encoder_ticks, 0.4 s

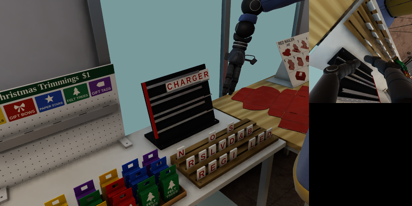R joints 95 73 -111 115 -58 11 8, 621 -390 187, 2 40 -92, -56 76 32, 30, tips 0 -12 177, 15 18 178, -15 62 178. Torso joints 845. Camera 77 490 627, 69 -58 -43, -67 -74 -9
3134,2875,780,3354,1386,2175,2140,30,0,-12,177,15,18,178,-15,62,178,845

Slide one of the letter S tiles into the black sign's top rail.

3056,2855,755,3417,1455,2040,2127,30,0,-12,177,15,19,178,-15,62,178,850
